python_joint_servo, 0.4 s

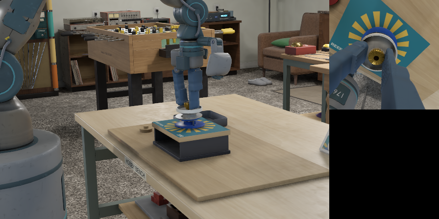R joints 3 25 109 0 46 156, 536 -24 143, 0 0 -100, 36 -93 0, 29. Torso joints 145. Camera -70 -1352 460, 36 91 -22, 93 -37 -4
arm.servo_j([0.046, 0.431, 1.901, -0.002, 0.806, 2.726])
arm.gripper.move(0.029)
torso.move(0.145)

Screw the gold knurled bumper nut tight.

arm.servo_j([0.049, 0.436, 1.894, -0.004, 0.814, 2.722])
arm.gripper.move(0.035)
